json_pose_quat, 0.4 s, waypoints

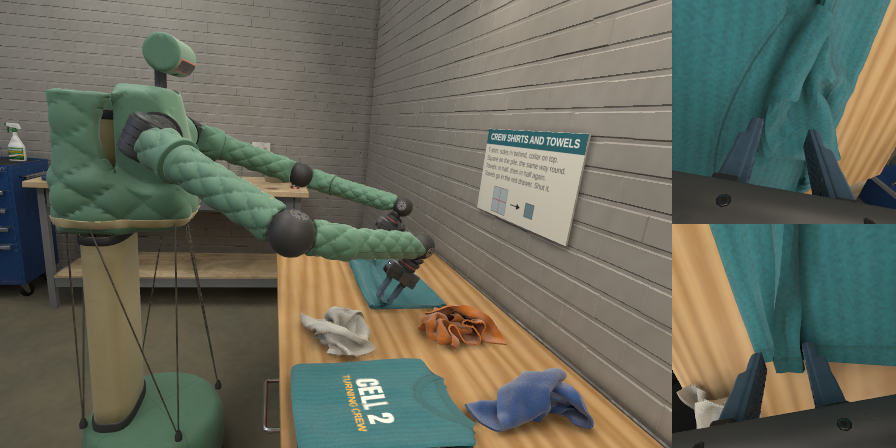R 823 -310 837, -50 1 -87, 87 0 -50, 35. L 916 181 863, -50 0 -87, -87 0 50, 40. Base. Camera 443 -1503 1387, 16 96 -24, 99 -15 7
{"right": {"position": [0.823, -0.310, 0.837], "rotation": [0.185, -0.685, -0.681, 0.180], "gripper": 0.035}, "left": {"position": [0.916, 0.181, 0.863], "rotation": [0.182, 0.681, -0.684, -0.185], "gripper": 0.040}, "base": [0.000, 0.000, 0.000]}

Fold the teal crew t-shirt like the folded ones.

{"right": {"position": [0.850, -0.304, 0.939], "rotation": [0.099, -0.702, -0.698, 0.098]}, "left": {"position": [0.938, 0.198, 0.958], "rotation": [0.097, 0.697, -0.703, -0.099]}}
